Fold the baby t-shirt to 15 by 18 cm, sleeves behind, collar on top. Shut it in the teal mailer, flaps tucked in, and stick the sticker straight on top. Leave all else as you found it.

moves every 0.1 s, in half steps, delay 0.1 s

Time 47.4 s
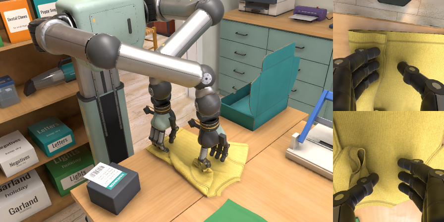C531 R527668442508599507571489570030t500475645i523523646m500523647r477523646e452565444 L489667468502600502572497570027t500523645i523478647m500478647r477478647e532560512

R510500513 L506500511
R506500508
L500498503
hold
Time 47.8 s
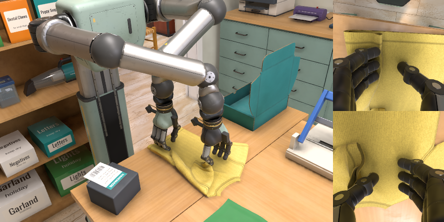C531 R530668445508599507571489569030t500475645i523523646m500523647r477523646e454566446 L490667470502600502572497570027t500523645i523478647m500478647r477478647e534560514

hold
hold
L498500501
L498502501498500504500
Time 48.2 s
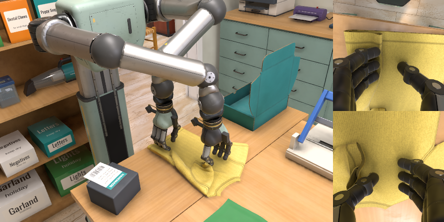C531 R530668445508599507571489570030t500475645i523523646m500523647r477523646e454566446 L490667470502600502572497570027t500523645i523478647m500478647r477478647e534560514

L498504501495500506500
L498504501495500506500
L498504501494500505500
L498504501494500505500
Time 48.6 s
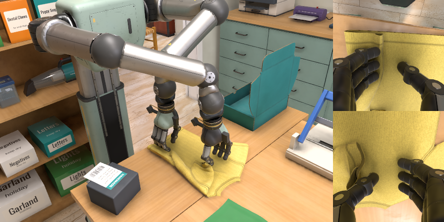C531 R530668445508599507571489570030t500475645i523523646m500523647r477523646e454566446 L490668470498600499572502570027t500523645i523478647m500478647r477478647e536561516

L498504501496500505500
L498504501
L498504501
L498506501
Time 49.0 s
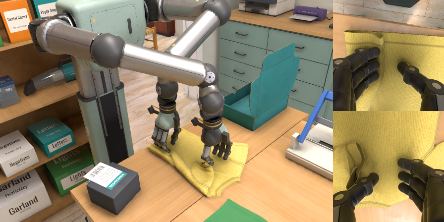C531 R530668445508599507571489570030t500475645i523523646m500523647r477523646e454566446 L490669470496600497571505570027t500523645i523478647m500478647r477478647e539562518

L498506501
L498498501
Lt500501500i500499500m500499500
hold
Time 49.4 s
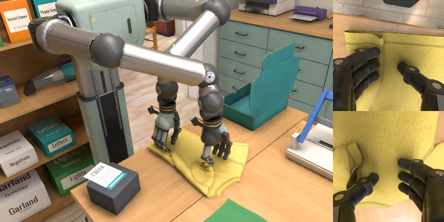C531 R530668445508599507571489570030t500475645i523523646m500523647r477523646e454566447 L490669470496600497571505570027t500523645i523478647m500479647r477478647e539562518

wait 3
Lt500502500i500498500m500498500r500498500
L497500500
L494500499t500503500i500498500m500498500r500496500
L494500499t500504500i500498500m500498500r500496500
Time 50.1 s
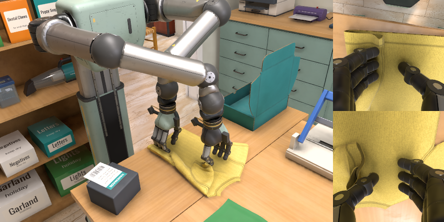C531 R530668445508599507571489570030t500475645i523523646m500523647r477523646e454566446 L490670470496600497571505570030t500525645i523477647m500477646r477477647e539563518

L494500499i500498500m500497500r500496500
Lt500504499i500497500m500496500r500496500
L496500498t500504499i500497500m500495500r500496500
L496500498t500505500i500497500m500495500r500495500
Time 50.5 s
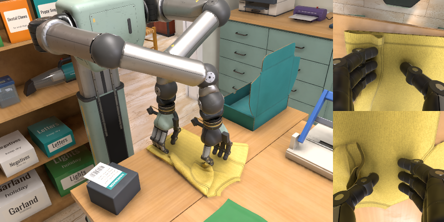C531 R530668445508599507571489570030t500475645i523523646m500523647r477523646e454566446 L489670469496600497571505570036t500528645i523475646m500474646r477473646e538563517

L494500499t500506500i500496500m500495500r500495500
L494498499i500496500m500495500r500495500
L496500498t500506500i500495500m500495500r500495500
L496500498i500497500m500497500
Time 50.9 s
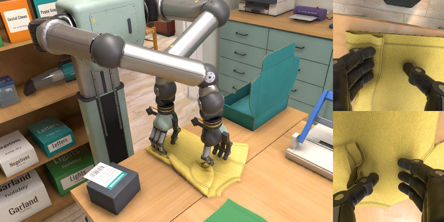C531 R530668445508599507571489570030t500475645i523523646m500523647r477523646e454566446 L488670468496600497571505570046t500533644i523471646m500469646r477468646e538563517

Lt500506500i500497500
L496500501t500505501
L494500499t500506501i500497500m500498500r500498500
hold
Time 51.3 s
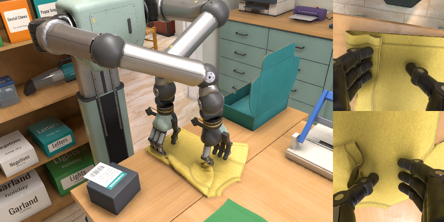C531 R530668445508599507571489570030t500475645i523523646m500523647r477523646e454566446 L488670468496600497571505570053t500538645i523468646m500467646r477466646e537563516

L496500501
L497500500i500500501
Lt500495500i500503500m500503500r500502500
Lt500488498i500506499m500506499r500506499
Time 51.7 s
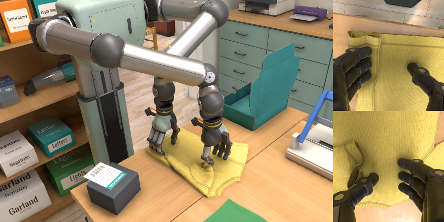C531 R530668445508599507571489570030t500475645i523523646m500523647r477523646e454566446 L487670467496600497572505570056t500540645i523466647m500466646r477465646e536563516

Lt500482497i500508498m500508499r500509499
Lt500487498i500507499
Lt500493499m500505500r500505500
Lt500498500i500504500m500504500r500504500
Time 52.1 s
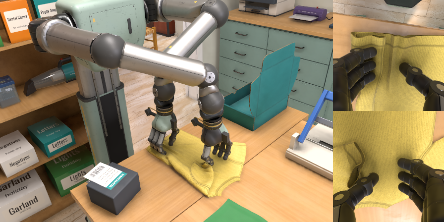C531 R530668445508599507571489570030t500475645i523523646m500523647r477523646e454566446 L487670467496600497571505570035t500525643i523474645m500473645r477472645e536563516

Lt500501501i500502501m500503501r500502501
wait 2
Lt500501501i500501500r500501500
Lt500502501
Lt500505501i500496500m500496500r500497500
Lt500509501i500490501m500491501r500492501
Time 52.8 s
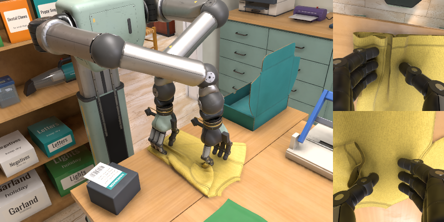C531 R530668445508599507571489570030t500475645i523523646m500523647r477523646e454566446 L487670467496600497571506570032t500526644i523477646m500476646r477475646e537563516

Lt500511500i500488500m500489500r500490500
Lt500510500m500490500r500491500
L498502501t500508500i500495500m500492500r500493500
Lt500506500m500497500
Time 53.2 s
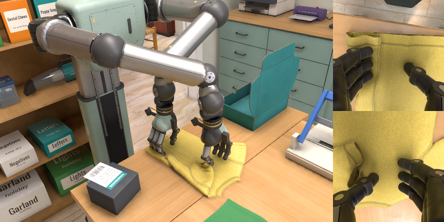C531 R530668445508599507571489570030t500475645i523523646m500523647r477523646e454566446 L487670467496600497571505570051t500535645i523466646m500466647r477466646e537563516

Lr500498500
Lt500504501i500499500
hold
Lt500504501
Li500499500
hold
Lr500501500
Li500499500r500500501
Lr500500501
Lr500499500
Lr500500499
